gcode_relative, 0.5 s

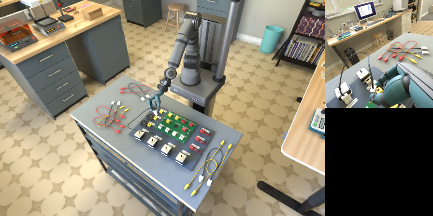R 494 48 971, 58 57 -59, 52 -81 -27, 5, tips 9 28 104, 13 54 105, 6 38 54. Base. Camera 1009 553 1758, -51 -45 -73, -62 78 -5

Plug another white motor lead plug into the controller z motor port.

G91 G1 X8.0 Y25.8 Z-0.3 A-10.2 B-1.3 C-16.4 S0.0
